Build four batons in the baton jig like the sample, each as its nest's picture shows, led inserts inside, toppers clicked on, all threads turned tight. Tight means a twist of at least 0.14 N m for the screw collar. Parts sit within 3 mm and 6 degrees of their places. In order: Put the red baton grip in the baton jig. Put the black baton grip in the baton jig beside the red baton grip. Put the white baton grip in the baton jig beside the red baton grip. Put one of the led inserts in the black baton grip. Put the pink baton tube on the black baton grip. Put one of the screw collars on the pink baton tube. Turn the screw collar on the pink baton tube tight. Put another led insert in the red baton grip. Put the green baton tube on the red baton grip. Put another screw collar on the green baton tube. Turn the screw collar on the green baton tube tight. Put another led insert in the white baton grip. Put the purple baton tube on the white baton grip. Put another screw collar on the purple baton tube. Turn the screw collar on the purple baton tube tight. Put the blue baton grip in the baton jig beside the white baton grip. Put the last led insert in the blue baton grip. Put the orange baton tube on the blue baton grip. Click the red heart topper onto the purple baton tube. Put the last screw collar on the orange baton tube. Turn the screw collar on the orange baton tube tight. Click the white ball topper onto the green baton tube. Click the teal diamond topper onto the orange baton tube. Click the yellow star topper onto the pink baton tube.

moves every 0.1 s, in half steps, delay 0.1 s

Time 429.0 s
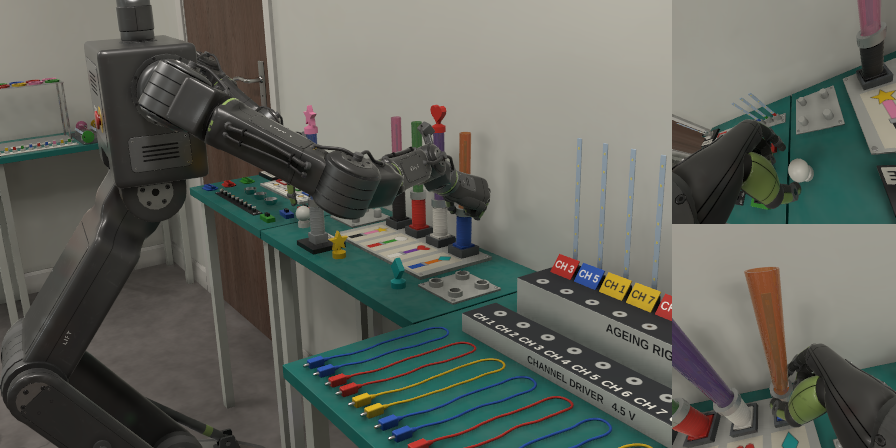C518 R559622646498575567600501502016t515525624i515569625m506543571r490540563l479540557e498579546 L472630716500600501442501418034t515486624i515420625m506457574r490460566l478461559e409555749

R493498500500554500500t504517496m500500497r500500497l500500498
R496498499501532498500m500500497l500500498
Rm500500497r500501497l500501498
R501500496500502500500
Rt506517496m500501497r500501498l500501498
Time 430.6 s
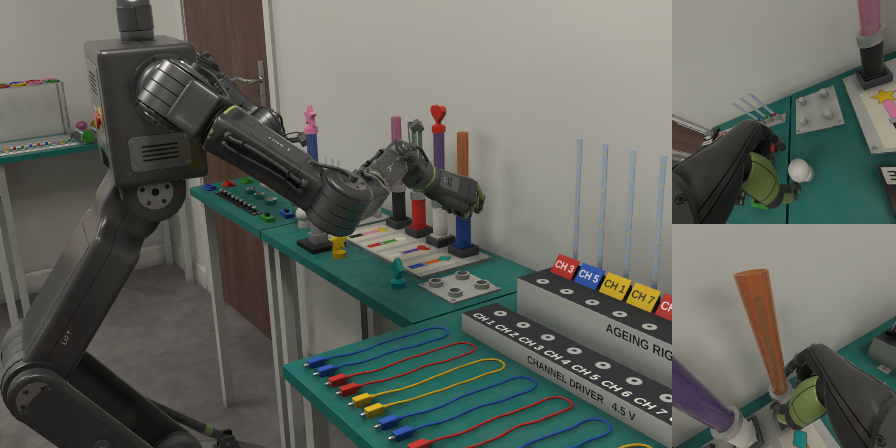C518 R559622646519575564595501470025t513519624i515575626m506543568r490540560l478540554e495587552 L472630716500600501442501418034t515486624i515420625m506457574r490460566l478461559e410555749

Rm500500504r500499503l500500502
Rr500500502l500500502
Rr500501503l501498503
hold
R499496494l501499501 L498502499t500499500i500501500
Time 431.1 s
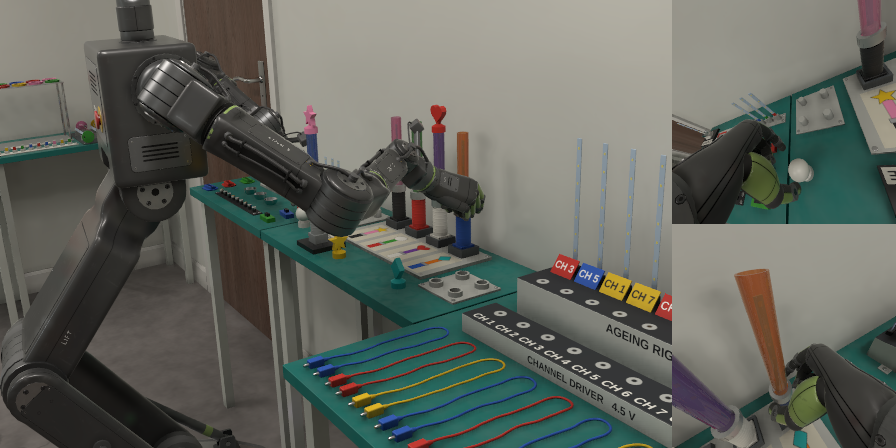C518 R559622646519575564595501470026t514518624i515576626m506543574r490540565l478539559e495587552 L472630716500600501442501418034t515486624i515420625m506457574r490460566l478461559e409555749

R494490484 L497518498t500494500i500506500m500500499r500500499l501500499
R487482469497498501500t501508501i500494500 L498532496t500499500i500501500m500500501r500500499l501500500
R478474448488488504500t501509501 L498536496t500494500i500505500m499500500
R462476435474476506500t501504500i500494500 L499530497t500496500i500505500m500500501r500500501
R438492428459464506500t500501500e501442432 L498518499
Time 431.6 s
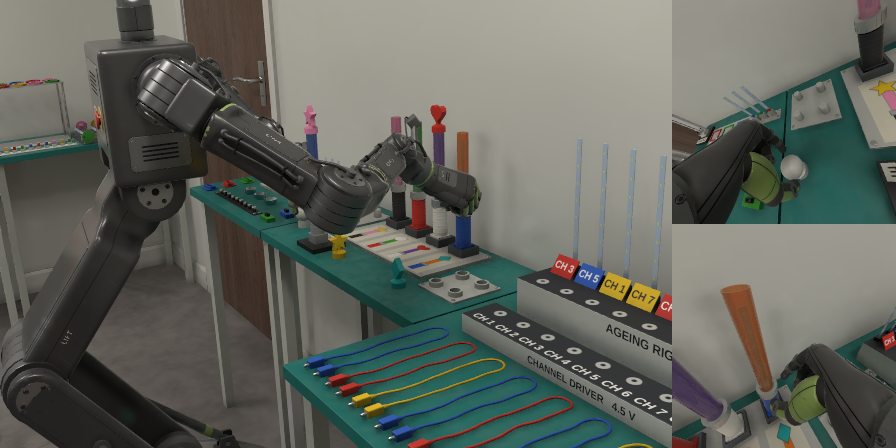C518 R556619640516577562596501474019t515524625i515572626m506543574r490540566l479539560e495584545 L471636716500600501442501418028t515483624i515423625m506457574r490460566l479461559e411558748

R418510429449456506500t500505499i500494499e497444437 Lt500497500i500505500
R407524431446452504500t500501500i500498500e492456445 Lt500497500
R404532435447452500500t500505499i500494499m500500499r500500499l500500499e488470458 L498500499t500500501i499500500
R409532442450456495500t499500500i500499500m500500501r499500500l501500500 Lt500496499i500504499m500500499r500500499
R419526451459462493500m500500501r500500501l500500501 Lt501491498i501509498m500500497r500500497l500500498
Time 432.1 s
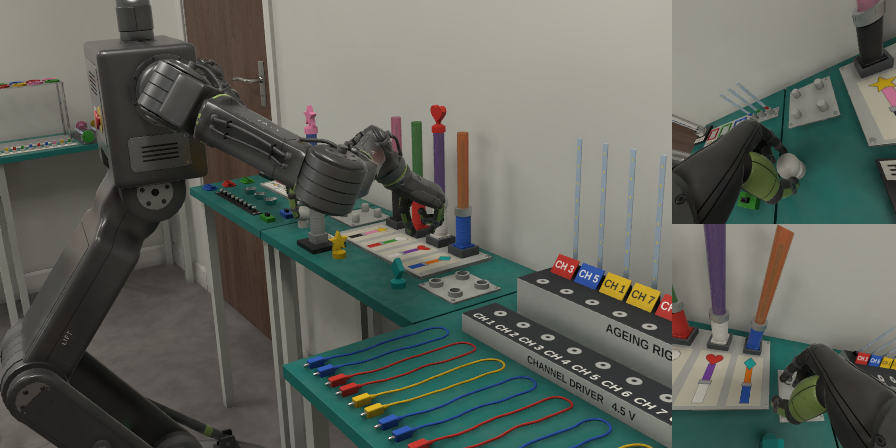C518 R532624618496598520599500516010t515529624i515565625m506543573r490540565l479539559e493572529 L471639716500600501442501418022t515480625i515428626m506457574r490460566l479461559e411559748

R444518466470474494500t500499500r500500501l500500501 Lt501487497i502513497
R466510479482484495500 Lm500500497r500500497l501500497
R484504491 Li502513497m500500497r500500497
Li501513497m500500497r500500497l501499498
Lt501488498m500500497r500500497l500500498
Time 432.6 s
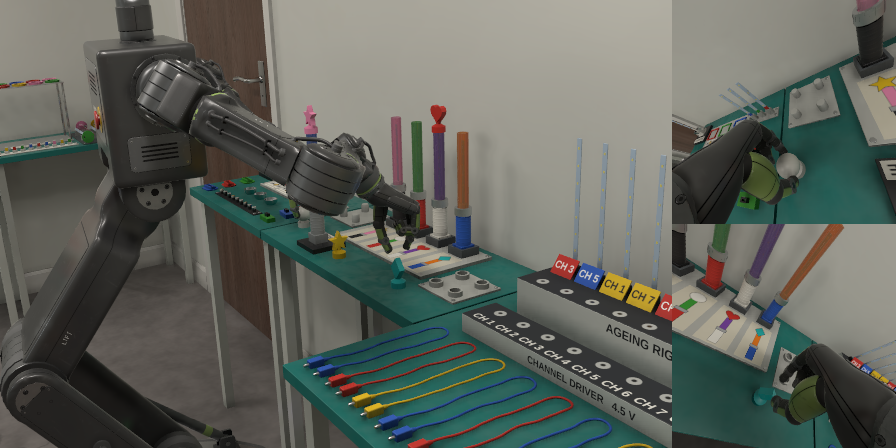C518 R522628610500600500594500533011t515528624i515565625m506543575r490540566l479539560e491570525 L471639716500600501442501418020t515478624i516430625m507457569r490460562l479461556e411559748

hold
Lm500500497r500500497l500500498
hold
R498498499 L497498501m500500497r500499498l500499498
hold
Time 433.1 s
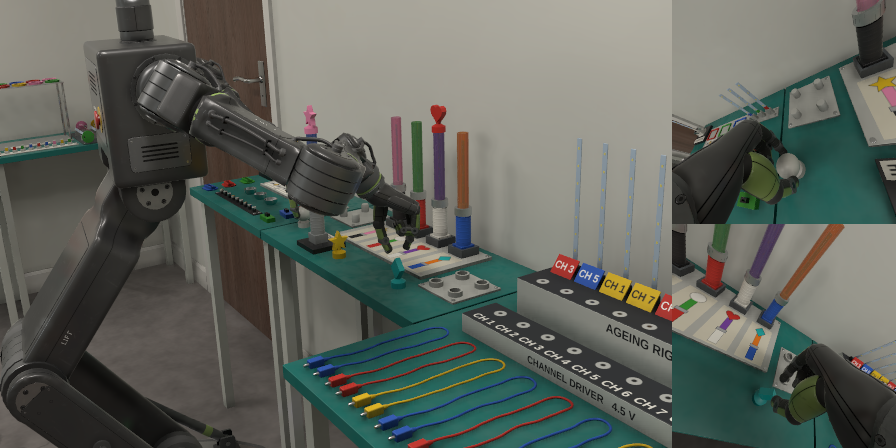C518 R522628610499600500594501533011t515528624i515565625m506543575r490540566l479539560e491570525 L471639716500600501442501418020t515478624i515430625m507457566r490460559l479460553e411559748

hold
L497484501m500499499r500499499l500499499
L501464503
L508432510
L516408516t500487497m500499499r499499499e486454510
L531390514e497444508
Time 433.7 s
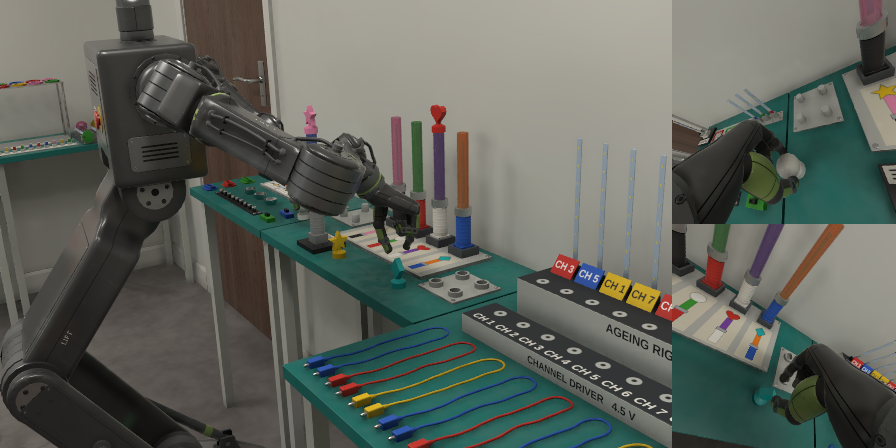C518 R522628610499600500594501533011t515528624i515565625m506543575r490540566l479539560e491570525 L472631717500600501442501418021t515478624i515430625m507456563r490459557l478459551e409556749

L546384508
L558384494
L569390482
L577398470e570456476
L581406461e580452465
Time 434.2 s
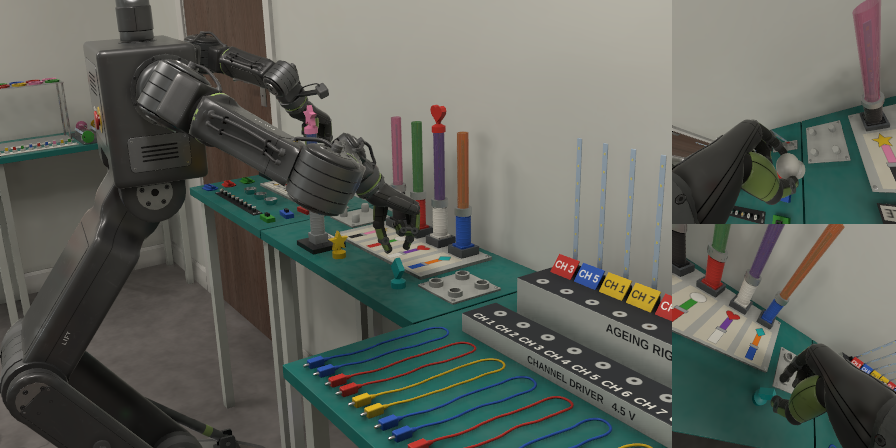C518 R522628610499600500594501533011t515528624i515565625m506543575r490540566l479539560e491571525 L485601718500600501442501418021t514478624i515430625m507455562r490458556l478459551e415543748

L585414452e588456454
L586420446e589462445
L590428441e589466435
L592436435e585468427
L594444431e581472418
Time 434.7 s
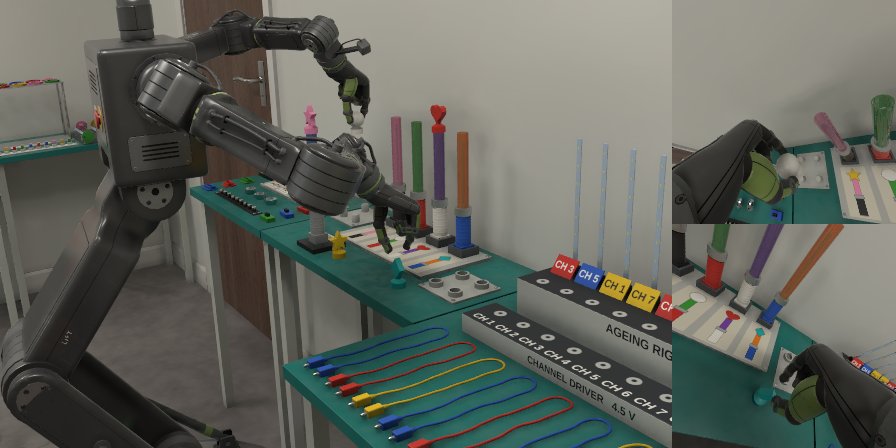C518 R522628610499600500594501533011t515528624i515565625m506543575r490540566l479539560e491570525 L507580706499600501442500418021t514478624i515430625m507455562r490458556l478459551e438531735

L593452429e578476408
L588468432e571486405
L580482441e558496409
L558496462
L535504481
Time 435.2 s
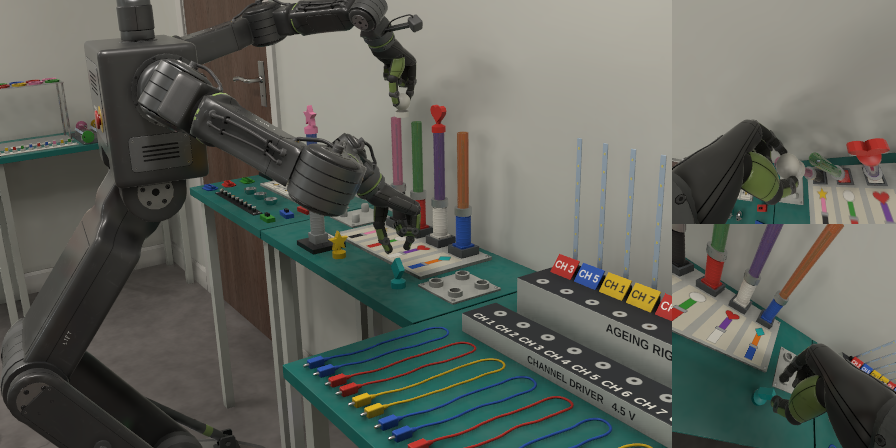C518 R522628610499600500594501533011t515528624i515565625m506543575r490540566l479539560e491570525 L534568686499600501442500418021t514478624i515430625m507455562r490458556l478459551e458526710

L515504496
hold
hold
hold
hold
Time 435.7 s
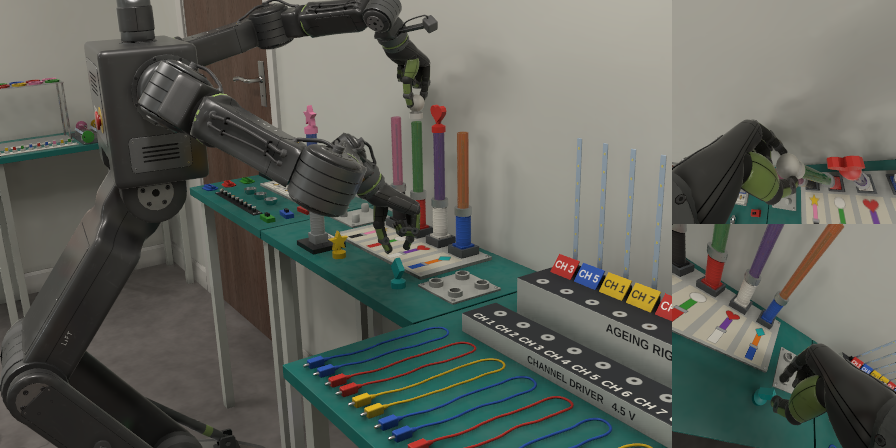C518 R522628610499600500594501533011t515528624i515565625m506543575r490540566l479539560e491571525 L540569683499600501442500418021t514478624i515430625m507455562r490458556l478459551e461527705

hold
L496498502
L495498504
hold
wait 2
L495498504496500495500
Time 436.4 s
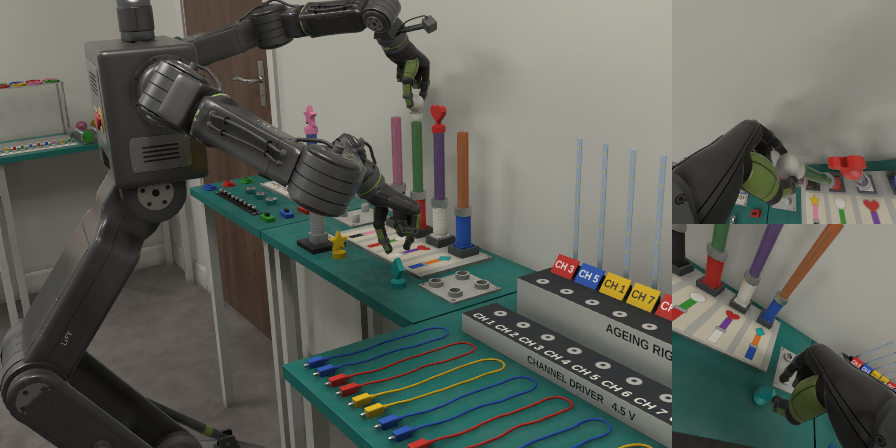C518 R522628610499600500594501533011t515528624i515565625m506543575r490540566l479539560e491571525 L539569683500600501442500418021t514478624i515430625m507455562r490458556l478459551e461527705

L490500508490500486500
L486500513485500480500
L485500511483500479500
L485502511484500481500
L486504510485500483500
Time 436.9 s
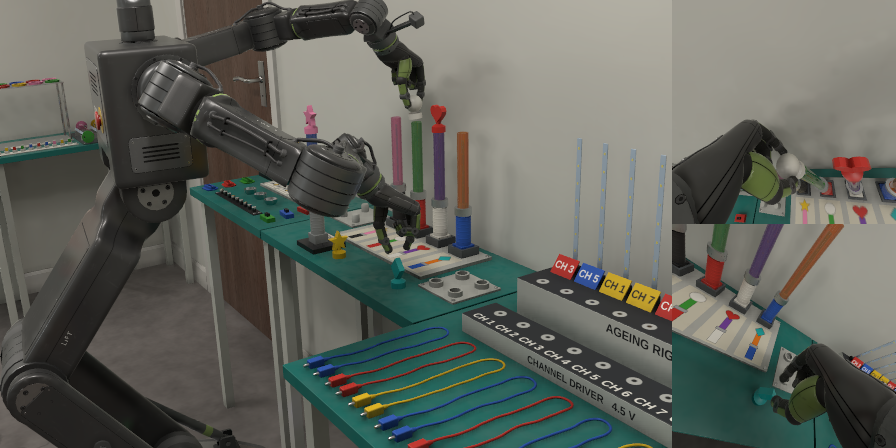C518 R522628610499600500594501533011t515528624i515565625m506543575r490540566l479539560e491571525 L538569685511599493442500418021t514478624i515430625m507455562r490458556l478459551e456529715

L488504506486500481500
L491506503489500485500
L497504501493500493500
L504498498
L507498493
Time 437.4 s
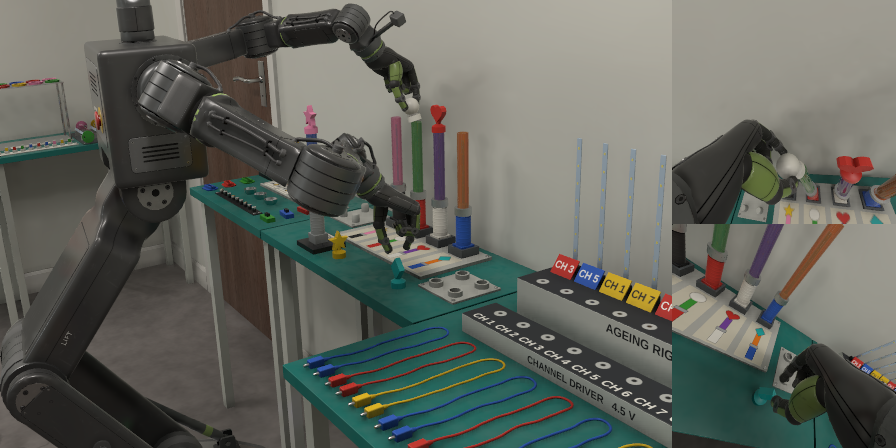C518 R522628610499600500594501533011t515528624i515565625m506543575r490540566l479539560e491571525 L537571686526595481442500418021t514478624i515430625m507455562r490458556l478459551e451533723

L508500491506500509500e517486475
L510500492515500520500
L510498492521500526500
L510500490521500526500
L505504493518500523500
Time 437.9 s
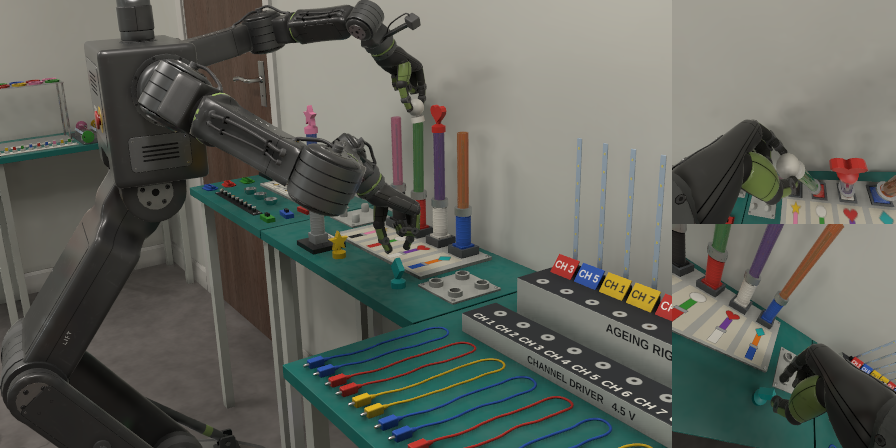C518 R522628610499600500594501533011t515528624i515565625m506543575r490540566l479539560e491570525 L539571684516598488442499418021t514478624i515430625m507455562r490458556l478459551e457530715

L500506500513500516500
L496504502508500510500
hold
L496498502
hold
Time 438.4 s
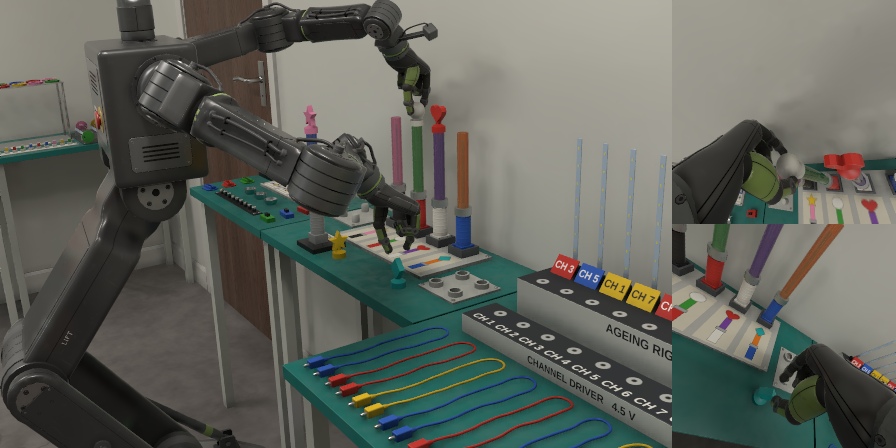C518 R522628610499600500594501533011t515528624i515565625m506543575r490540566l479539560e491570525 L540573683500600500442500418021t514478624i515430625m507455562r490458556l478459551e461529706

Lt501489498i502511498r500499499
Lt501495499i501505499
Lt500501500i500499500r500501500
Lt500503500i500498500r500501500
Lt500503500i500497500
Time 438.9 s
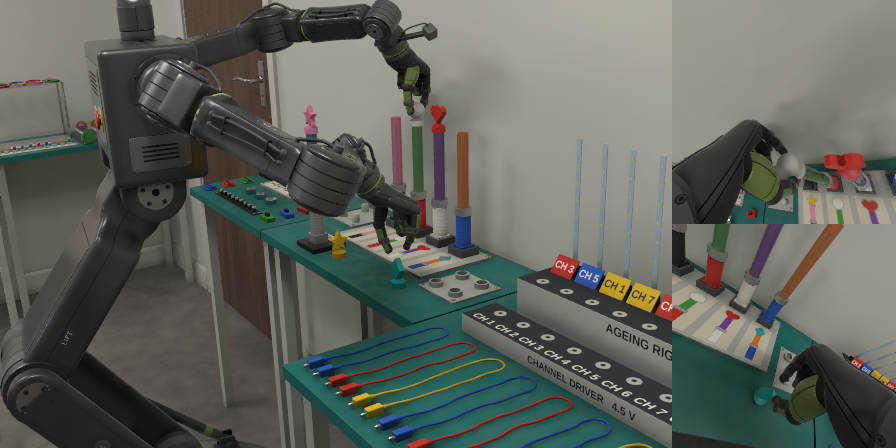C518 R522628610499600500594501533011t515528624i515565625m506543575r490540566l479539560e491570525 L540573684500600500443500418022t515479624i515429625m507455562r490458556l478459551e461529706

hold
Lm500501502r500500502l500501501
L497492501i500499500m500502507l500501503
L494484501t501497500i500502500m500501512r500501510l501502507
L494476501502500501500t501491500i500509500l501501507
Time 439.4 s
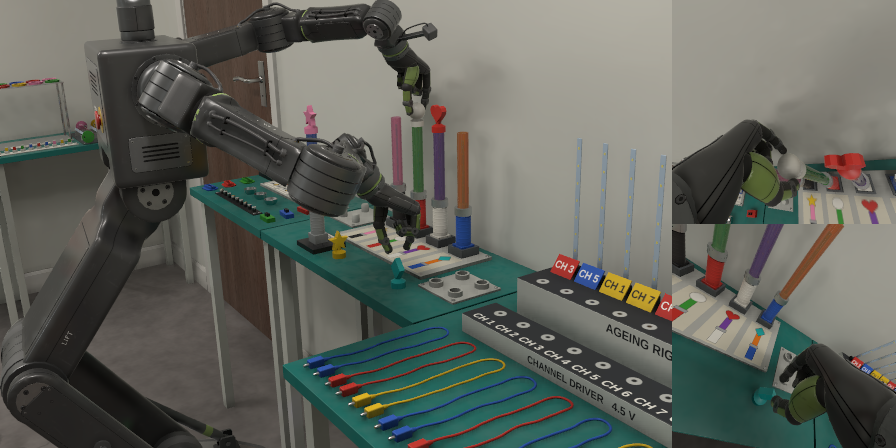C518 R522628610499600500594501533011t515528624i515565625m506543575r490540566l479539560e491570525 L540572684500600500443500418026t514481624i515426625m507456565r490458558l478460552e461529706

L496472502t501491499i501508499m500500504r500501505l501501504
L497474501t500495500i500505500m500500501r500500502l500500502
L497478501t499491500i500509500
L497486501t500493501i500506501
Lt501490498i502511497m500500499r500500498l501500499
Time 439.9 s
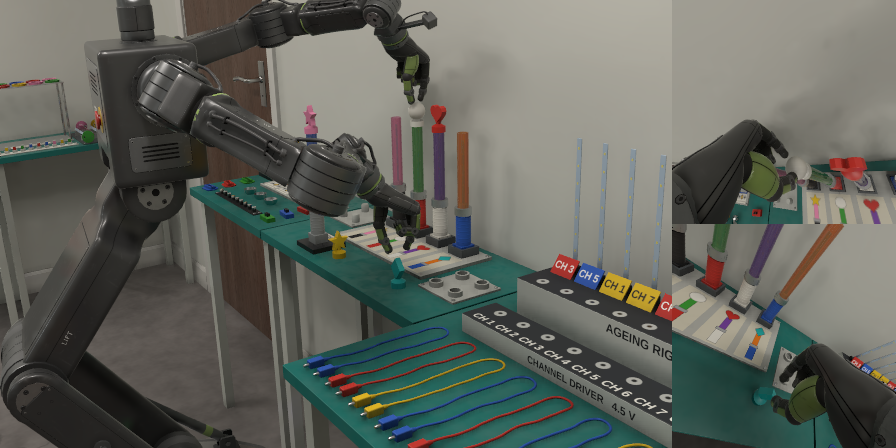C518 R522628610499600500594501533011t515528624i515565625m506543575r490540566l479539560e491570525 L539566683499600501443500418011t515472624i515435625m507457574r490460566l478461559e461526705

Lt500497500i500503500m499500500r500500499l501500500
Lt500495498i500507498m500500499r500500499l500500499
Lt499504501i499496501m500500501r500500501l500500501
Lt500501500i500501500
Lt501489497i502510497m500500499r500500499l500500499
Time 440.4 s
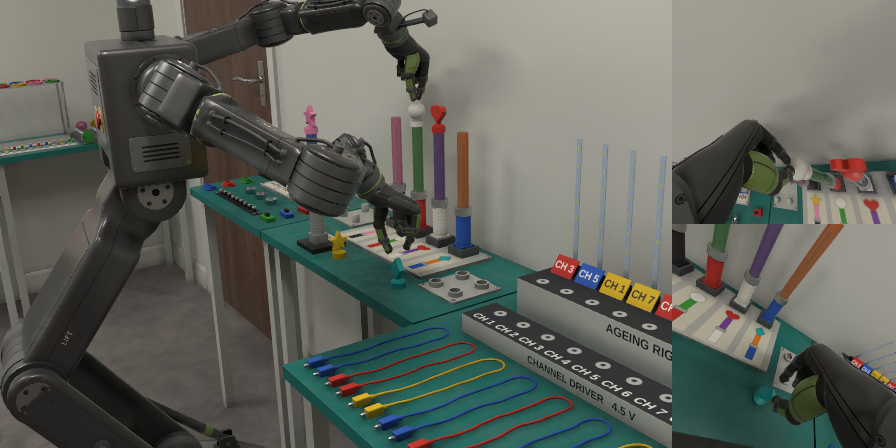C518 R522628610499600500594501533011t515528624i515565625m506543575r490540566l479539560e491570525 L540566683499600501443500418000t515463623i516445624m506457573r490460565l479461559e461526705

Lt500498501i500500501m499500500r500501500l501500500
Lt501491497i501507497m500500499r500500499l500500499
Lt500503501i499497501m500500501r500500501l500500501
Lt501492497i501508497m500500499r500499499l500500499
Lt499504501i499496501m500500501r500500501l500500501
L496502502t500497499i500502499m500500499r500500499l501500499
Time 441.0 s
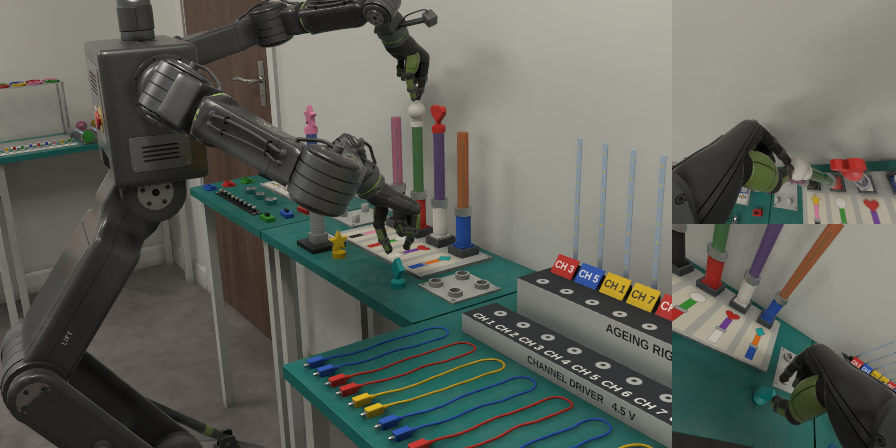C518 R522628610499600500594501533011t515528624i515565625m506543575r490540566l479539560e491570525 L540566683499600501443500418000t516460623i517448624m506457574r490460566l478461559e461526705

L496506502t500500501i500499500m500500497r500500497l501499498
L497510501t501494498i501506498
L497512501t502485494i503514494m500500497r500500497l500500498
L497514501t500501500i500497501m500500503r500500503l500501503
L497520501500500500500t500495499i500503499m500500502r500500502l500500502
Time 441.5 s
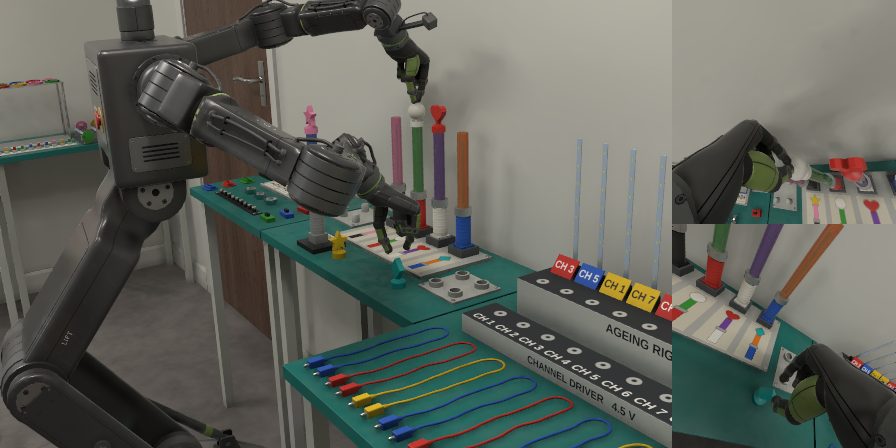C518 R522628610499600500594501533011t515528624i515565625m506543575r490540566l479539560e491570525 L540567684500600501443500418000t515460623i517447624m506456571r490460563l479460557e461526705

L497526501t500489496i500509496m500500499r500499499l500499499
L499530502t502483493i502515493m500500497r500500497l501500497
L499534502i502514494m500500497r500500497l501500498
L497536501t502485494i502513494m500500497r500500497l501499498
Lt502486495i502512495m500500497l500500498
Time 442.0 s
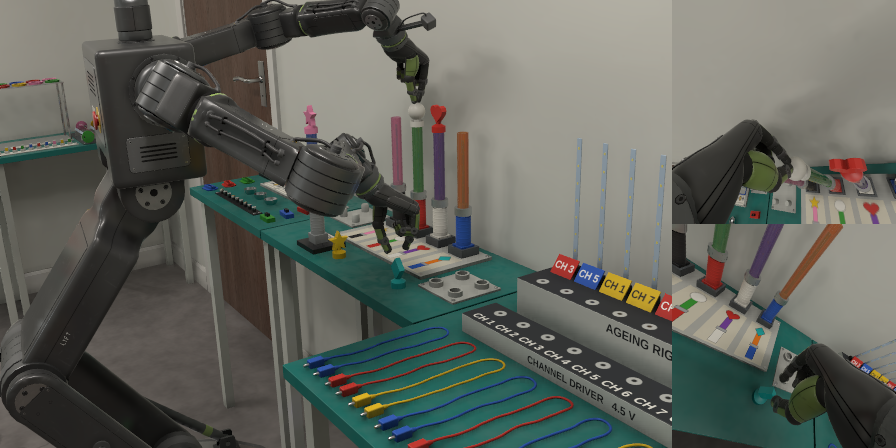C518 R521628610499600500594500533011t515528624i515565625m506543575r490540566l479539560e491570525 L540567684502600501443502418000t514459623i517448624m506456570r490460562l479461556e461527705

Lt502487495i502511495m500500497r500500497l500500498
Lt502488496i502510496m500500497l500500498
Lm500500497r500499497l500499498
R501502503 L498530503t502489496i502509496
R502512504499498502500t500505499i500495499m500500499r500500499l500500499 L498520503t501495498i500504498m500500502r500500502l501501501e501500498
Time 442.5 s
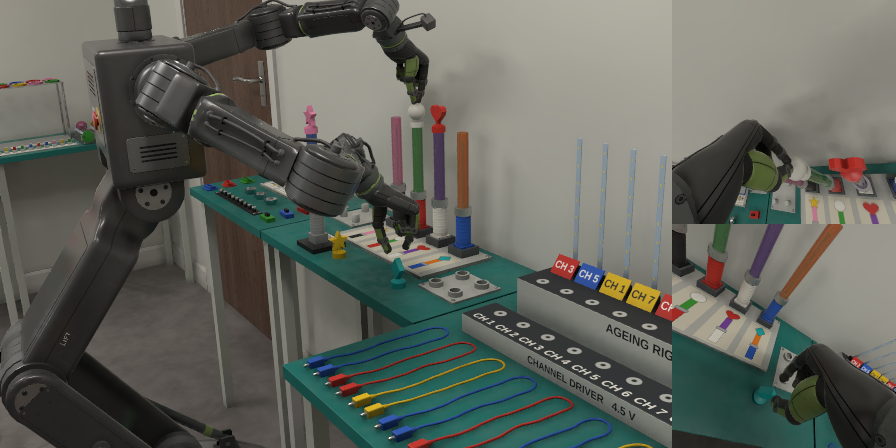C518 R521628610499600500594500533011t515528624i515565625m506543575r490540566l479539560e491571525 L540568683502600501443502418000t515459623i517448624m506456565r490459558l479460553e461527706

R502524504499496502500t500501500i500499500m500501500r500500499 L498510503t500505501i499495501m500502504r500501504l501502503
R502534504t501505499i501495499m500500499 L499498502t500510502i498491502m500500507r500501508l500501506
R499538502t500498500i500501500m500500501r500500501 L497488501t500515502i498486502
R496532502t500505499i500495499m500500499r500500499 L493478500t501527501i499480501m500499504r499499504
R494520501t500501501i500499501m500500501r500500501 L483466503t500518500r499500502l500500502
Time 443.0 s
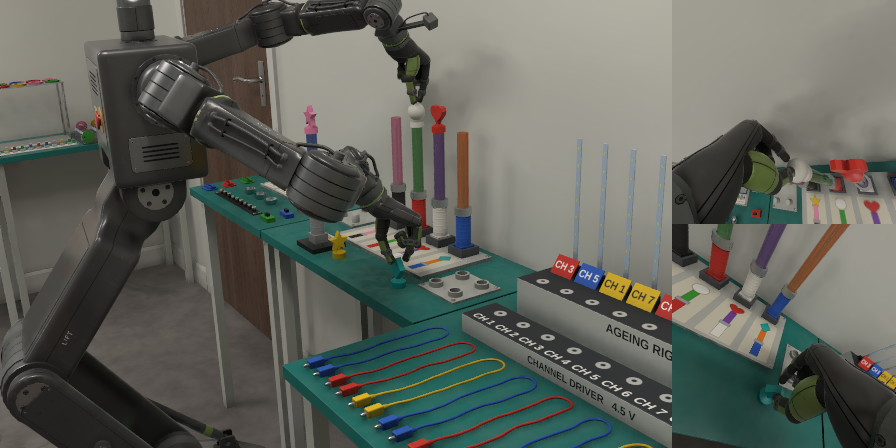C518 R522634610498600500594502535006t515531623i516562625m507544574r490540565l478539559e490573526 L540567684500600501443500418000t515464624i516441625m506457570r491460563l479461557e461526705

R496508499 L462460510t500509500m500500502r500500501
R497502501t500501501i500498501r500500501 L438462515500502500500
Rt500503500i500496500 L411472523t500499500
Rt500504500i500495500 L392480530500504500500e436474578
Rt500501500i500499500 L383488531e424460574
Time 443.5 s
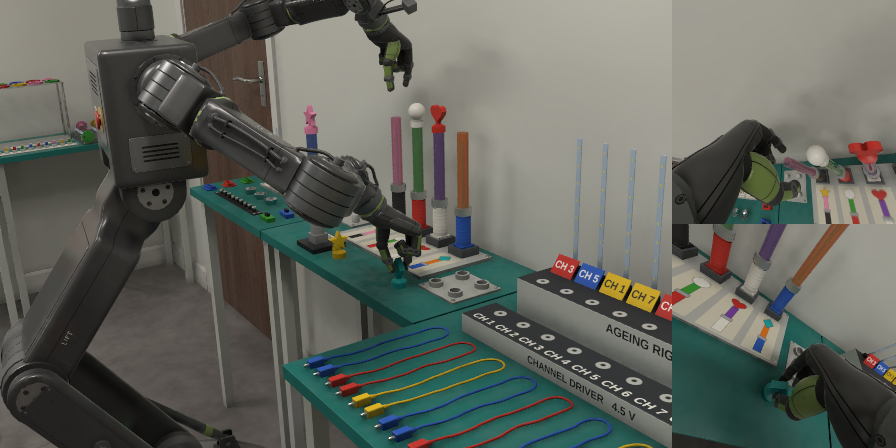C518 R522639610499600500594501535003t515533624i516560626m507543575r490540566l478539559e489575527 L530559686500600501442501419029t515484625i515423626m506456574r490460566l478461560e454521715

Rt500506498i501493497m500500498r500500499 L379492530499502502500e418458565
Rt501513496i502487495m500500497r500500497l501500497 L380496529e417470559
Rt501517494i503483493m500500497 L382498530499502502500e412474553
Rm500500497r500500497 L382500530e409482551
Rm500500497r500500497l501501498 L385498529501502503500e415496546
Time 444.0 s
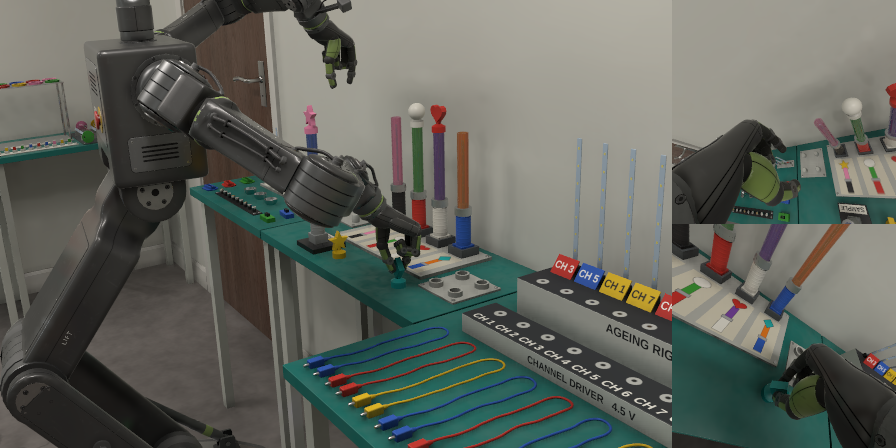C518 R522639610499600500594501535000t515535624i516557625m507544572r490540564l479539557e489575526 L496557695501600501440501420029t515483625i515423626m506456574r490460566l479461560e431512733

Rt502516494m500500497r500500497l501501498 L396498527501502503500e421506540
Rm500500497r500500497l500500498 L416498522
Rm500500497r500500497l500500498 L442498513499502502500
L465496508
Rm500500497r500501498l500501498 L483496503
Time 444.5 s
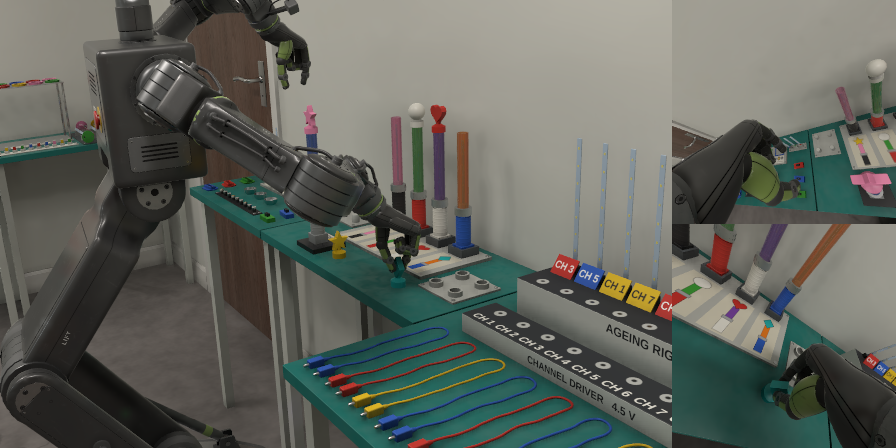C518 R522639611499600500594501535000t515536624i516557625m507544568r490540560l479540554e489575527 L472557701501600501438501421029t515483625i515423626m506456574r490460566l479461560e411513743

hold
Rm500500497r500501498
hold
Rm500501498r499501499l500501499
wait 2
R496498499r500502499 L499498497
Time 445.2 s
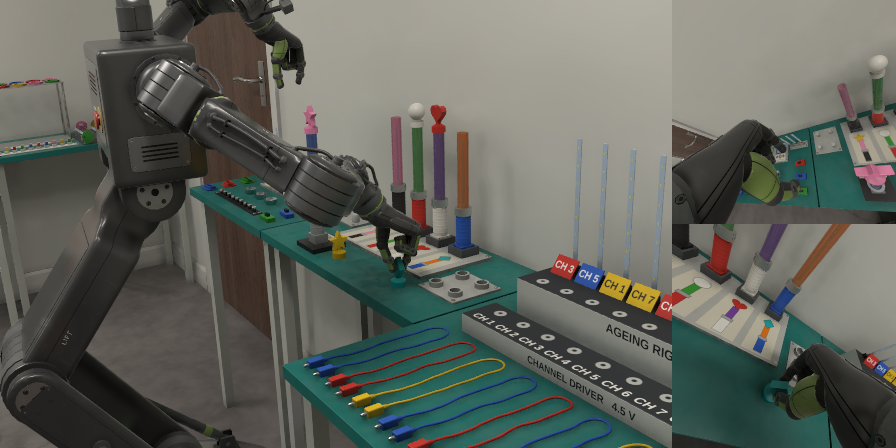C518 R522639611499600500594501535000t515536624i516557625m507545563r490541557l478541551e489575527 L470557701500600501438501421029t515483625i515423626m506456574r490460566l479461560e410514744

hold
hold
hold
R498486499
R499468502e508482498
R508442510500498500500
